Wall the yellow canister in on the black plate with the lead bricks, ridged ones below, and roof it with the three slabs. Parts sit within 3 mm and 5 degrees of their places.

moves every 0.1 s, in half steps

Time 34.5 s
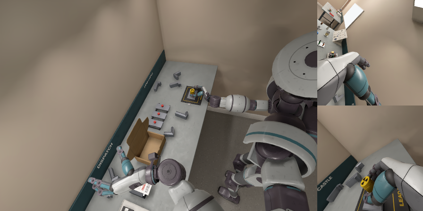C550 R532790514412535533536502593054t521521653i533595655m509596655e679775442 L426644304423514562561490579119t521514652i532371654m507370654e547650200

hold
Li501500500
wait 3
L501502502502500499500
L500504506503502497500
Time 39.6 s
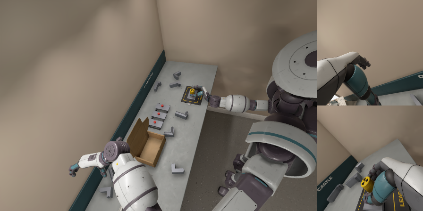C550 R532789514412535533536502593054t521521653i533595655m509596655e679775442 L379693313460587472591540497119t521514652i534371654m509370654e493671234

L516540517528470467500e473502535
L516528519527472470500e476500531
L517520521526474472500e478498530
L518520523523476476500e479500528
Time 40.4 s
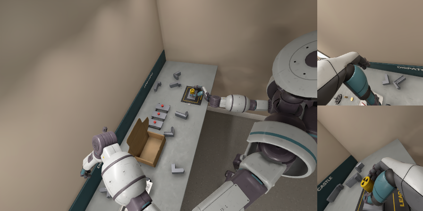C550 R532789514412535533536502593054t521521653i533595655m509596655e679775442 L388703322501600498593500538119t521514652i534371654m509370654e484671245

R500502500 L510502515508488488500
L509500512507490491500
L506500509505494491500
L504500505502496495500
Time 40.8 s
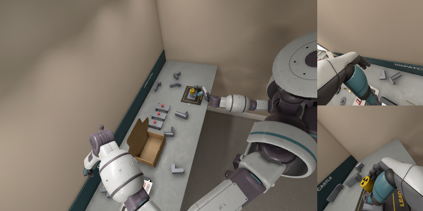C550 R532790514412535533536502593054t521521653i533595655m509596655e679775442 L390703325509600504589490545119t521514652i534371654m509370654e482671248

L501500504501498497500
hold
hold
R502498499 Li500501500
R509494496 Lt500497501i500507501m500504500
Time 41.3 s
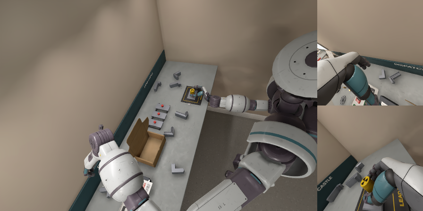C550 R532790514412535533536502593054t521521653i533595655m509596655e679775442 L390703326509599505589489545119t521514652i534371654m509370654e482671248

R519486494 Lt500493501i500510501m500507500
R532476489 Lt500490501i500511500m500510500
R541466484e545482504 L502498499t500489501i500510500m500511500
R552456479e556476506 Lt500490500i500510500m500511500
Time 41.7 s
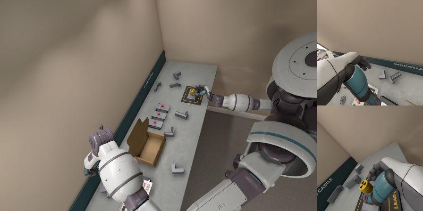C550 R538785512412535533536502593054t521521653i533595655m509596655e685772442 L390703326509599505589489545101t522504653i533384654m509380654e482671248

R555448480e559472507 L500504500t500489500i500510500m500511500e501494497
R538434493499496498500e547466526 L492526501t500489500i500511500m500511500
R518418508499492496500e531458555 L486548502t500489500i500511500m500511500
R508404525497490493500e526444582 L477578503t500489500i500511500m500511500
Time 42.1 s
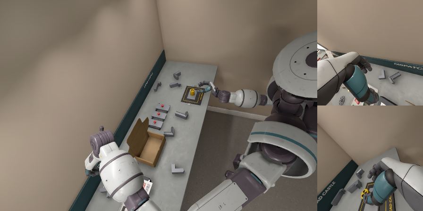C550 R547771510412536531534502594054t521521653i533595655m509596655e695765448 L389708325509599505589490545074t522491653i533397655m509394654e482671248

R509396533498486490500e529426598 L469594504t500490500i500511500m500511500
R511386539498484490500e532408606 L467598503t500491500i500505500m500511500
R518390538497484488500e534396605 L470600501t500491500i500505500m501505500
R518388540500486489500e533388599 L472600500t500498500i500503500m501505500
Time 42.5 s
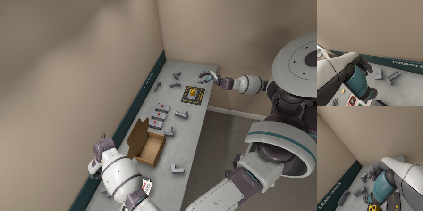C550 R549749518412543521525502597054t521521653i533595655m509596655e701748469 L383728326510599505588489545052t522479653i533407655m509407654e481676251

R518390538500484489500e533378592 L470602501t500497500m500503500
R516388539500484489500e532368584 L467600503t500501500m500501500
R516392541497484488500e532362573 L468604502t500492499i500504499m500503499
R516396539500486489500e528364560 L469602504t500499500i500501500m500501500
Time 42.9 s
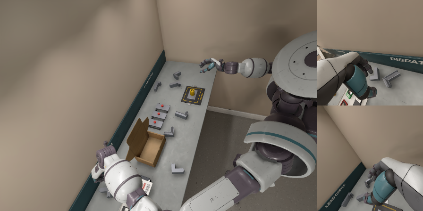C550 R552727525414550511514501599054t521521653i533595655m509596655e707721486 L376749327510599505589489545046t522476653i533410654m509409654e478683256

R516406535501488491500e526376543 L470598501t500497500i500501500
R513424527500492494500 L472594500t500501500i500498500
R508442520499494496500 L474586500i500499500
R504468511 L479572502
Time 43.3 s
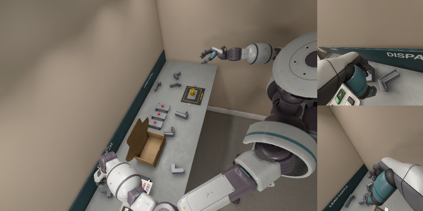C550 R555711531416554505507501600054t521521653i533595655m509596655e711702493 L370769327510599505588489545044t522474653i533410654m509410654e476690263

L484552502
L492526501
hold
L500498500
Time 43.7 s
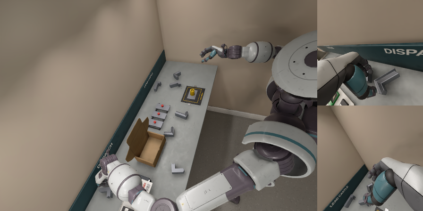C550 R555709532416555505507501600054t521521653i533595655m509596655e711701493 L368776327510599505588489545044t522475653i533410654m509410654e476693266

hold
hold
hold
hold
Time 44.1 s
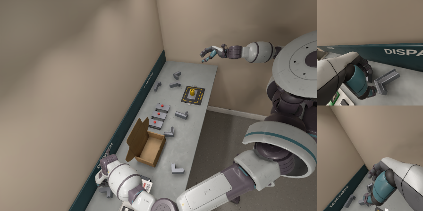C550 R555709532416554505507501600054t521521653i533595655m509596655e711701493 L368776327510599505589489545044t522475653i533410654m509410654e476693266

L492502518
L485508538
L480518553
L479528554498500501500
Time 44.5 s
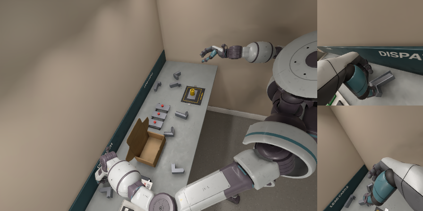C550 R555709531416554505507501600054t521521653i533595655m509596655e711701493 L365777333510599505588489545044t522475653i533410654m509410654e473695273

L486542534e492516544
L497550508e499516520
L503546490501500502500e503514503
L505536491
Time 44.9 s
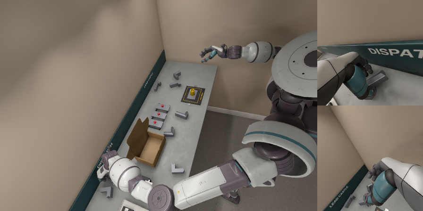C550 R555710532416555505507501600054t521521653i533595655m509596655e711701493 L364787337510599504589490545044t522475653i533410654m509410654e472699279

L503518497
L502510499
hold
L500500500t500498500i500501500m500502500
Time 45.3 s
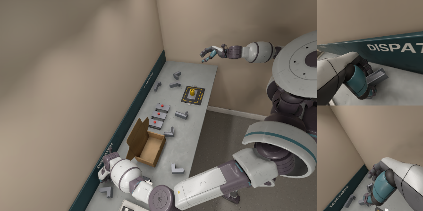C550 R555709532416554505507501600054t521521653i533595655m509596655e711701493 L364789337509599505589490545044t522475653i533410654m509410654e473700279

Lt500495500i500504500m500505500
Li500504500
Lt500496500i500504500m500505500
Lt500496500i500504500m500505500
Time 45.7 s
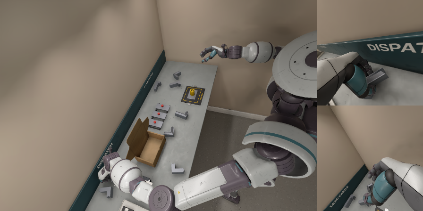C550 R555709531416554505507501600054t521521653i533595655m509596655e711701493 L364789336509599505589490545035t522470653i533414654m509415654e473700279

Li500504500m500505500
Lt500496500i500504500m500505500
Lt500496500i500504500m500505500
Li500504500m500505500
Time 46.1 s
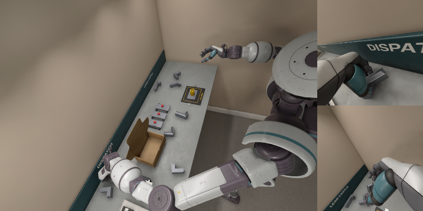C550 R555709532416554505507501600054t521521653i533595655m509596655e711701493 L364789336509599505589490545026t522466653i533419654m509420655e473700279

Lt499496500i500504500m500500499
Lt499501500i500504500m500499499
Lt499500500i500499500m500502499
Lt501488497i499505499m499509498
Lt503474492i498512496m499514495
Lt504466487i498517494m499518492
hold
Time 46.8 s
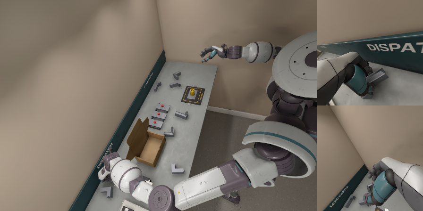C550 R555709532416554505507501600054t521521653i533595655m509596655e711701493 L364789336509599505589490545019t522462653i533423654m510422654e473700279

L500496500m499518493
hold
L501494502
L501492502
hold
L500488500
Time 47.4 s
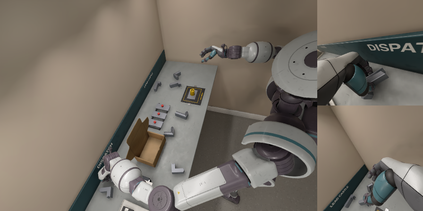C550 R555709531416554505507501600054t521521653i533595655m509596655e711701493 L364789336509600504589490545019t522462653i534423654m510423655e473700279

L500486500
L501484502
L501482502
L502482499
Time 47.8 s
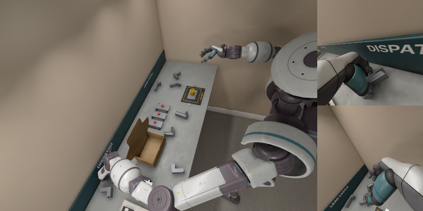C550 R554709532416554505507501600054t521521653i533595655m509596655e711701493 L364788337509600504589490545019t522462653i534423654m510423655e473699279

hold
hold
hold
L502474499
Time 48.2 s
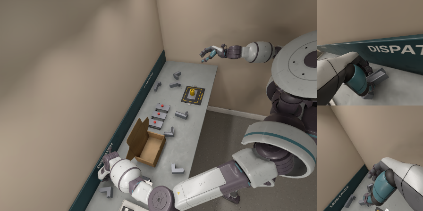C550 R554709531416554505507501600054t521521653i533595655m509596655e711701493 L364788336509600505589490545019t522462653i534423654m510423655e473699279

L502460499
L502440499
L504418500500502500500
L505402502500504500500
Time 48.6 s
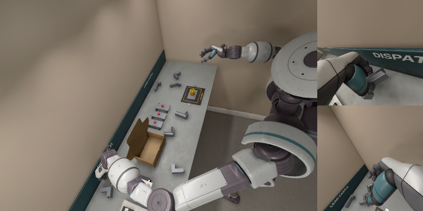C550 R554709532416554505507501600054t521521653i533595655m509596655e711701493 L364777336508600504589491544019t522462653i534423654m510423655e473696276

L503392503502506499500e498460479
L506390504501506497500e497458482
L506378509501508497500e498456484
L508374514499510498500e497456486
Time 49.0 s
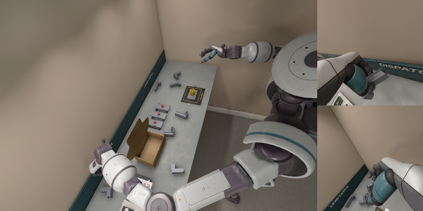C550 R554709531416555505507501600054t521521653i533595655m509596655e711701493 L364755338509599504591490540019t522462653i534423654m510423655e473688271

L509370516500508500500e496456489
L515370520501508497500e496458495
L517372526501508497500e496460501
L520372533500510500500e494460507
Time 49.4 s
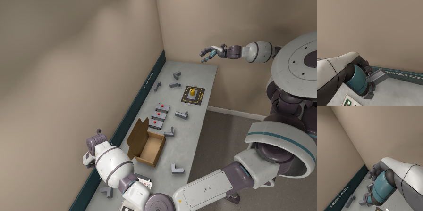C550 R554709531416554505507501600054t521521653i533595655m509596655e711701493 L366731342509600504593490534019t522462653i534423654m510423655e472680270

L524382544500510500500e493464514
L532390558499508498500e490468523
L537396571501508497500e489468532
L547422585499510498500e488476539
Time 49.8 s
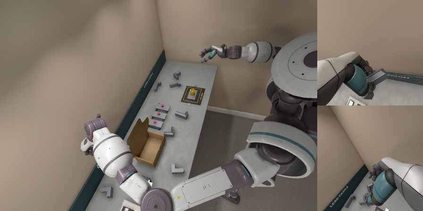C550 R554709531416555505507501600054t521521653i533595655m509596655e711701493 L372713352509600503595490529019t522462653i534423654m510423655e470673273

L553446595499510498500e487484544
L556470602499508498500e486492551
L558482606502508499500e487496553
L558486606502508499500e488498556
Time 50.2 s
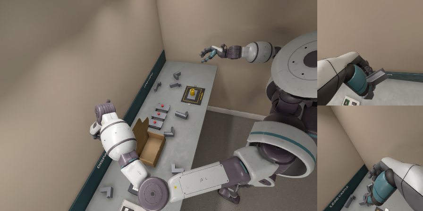C550 R554709532416555505507501600054t521521653i533595655m509596655e711701493 L383708376510600502597490522019t522462653i534423654m510423655e467672283

L559486604500510500500e489498558
L559488604499510498500e490498562
L561488603501508497500e491498564
L563486604501508497500e494496565
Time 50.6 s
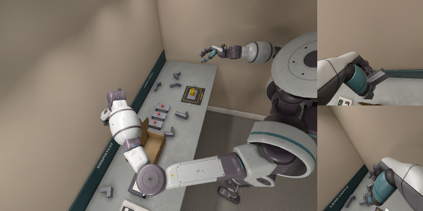C550 R554709532416555505507501600054t521521653i533595655m509596655e711701493 L395708398510599502598490516019t522462653i534423654m510423655e465672296

L566486601500508500500e495496567
L567486598500510500500e496496566
L571486596502510499500e499498567
L574488593501508497500e502498568
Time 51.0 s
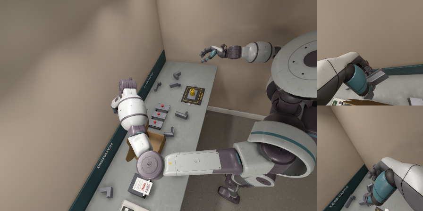C550 R554709532416555505507501600054t521521653i533595655m509596655e711701493 L408708419510599501599490509019t522462653i534423654m510423655e464672310

L576488592499508498500e502496570
L577490590500510500500e504496569
L581488590500510500500e506496569
L582486586502508499500e509494570
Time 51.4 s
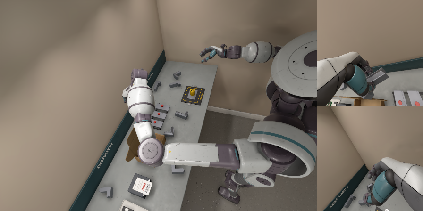C550 R554709532416555505507501600054t521521653i533595655m509596655e711701493 L424708438510599500599490502019t522462653i534423654m510423655e464672324

L586488584501508497500e511496571
L586488580499508498500e513496570
L588486579500510500500e515494569
L591488576500510500500e519496568
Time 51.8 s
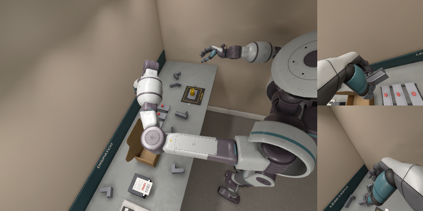C550 R554710532416555505507501600054t521521653i533595655m509596655e711701493 L441708455510599499599490496019t522462653i534423654m510423655e466672339

L594488574502508499500e521496569
L596486573502508499500e524494570
L597488571499508498500e524494570
L597488569499510498500e526494571
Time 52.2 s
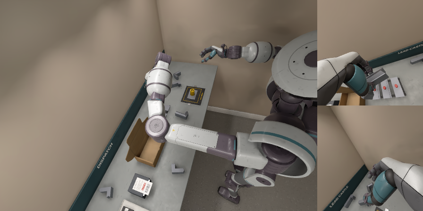C550 R555710532416555505507501600054t521521653i533595655m509596655e711701493 L461708471511599499599489490019t522462653i534423654m510423655e471672354

L598488566500510500500e530494570
L598484566502508499500e534488568
L599486564502508499500e535464566
L599492564499508498500e538464567
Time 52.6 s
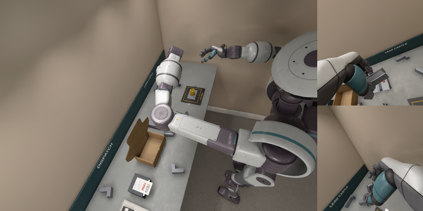C550 R554710532416555505507501600054t521521653i533595655m509596655e711701493 L478708484510599498598489485019t522462653i534423654m510423655e477670368

L597496565500510500500e540480568
L594516562502510499500e542504567
L585534556502508499500e541518559
L573556548502508499500e539530549
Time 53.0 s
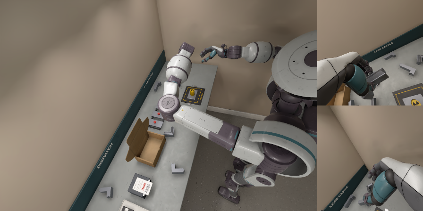C550 R555710532416555505507501600054t521521653i533595655m509596655e711701493 L499715499510599497597490478019t522462653i534423654m510423655e486670382

L561574540502510499500e533540539
L548590528500510500500e526548526
L539596521501508497500e521552520
L528602515502508499500e515554511
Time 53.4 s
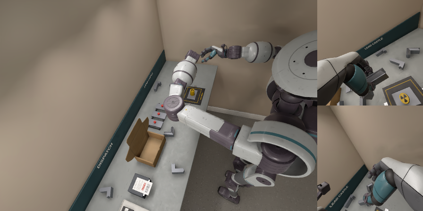C550 R555710532416555505507501600054t521521653i533595655m509596655e711701493 L509737506510599497595489472019t522462653i534423654m510423655e492680389

L520602511502510499500e513554506
L513598506502510499500e513558501
L509588501502508499500e514562497
L506576500502506499500e511554496
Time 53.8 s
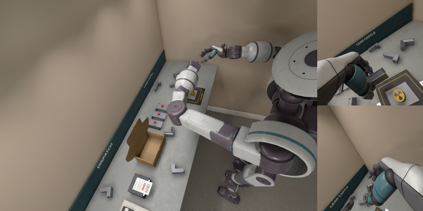C550 R555709532416554505507501600054t521521653i533595655m509596655e711701493 L511756508510599496593489466019t522462653i534423654m510423655e495693390

L504566499e510542498
L501546497500504500500e506526500
L501530497e504516499
L501512497e502508499
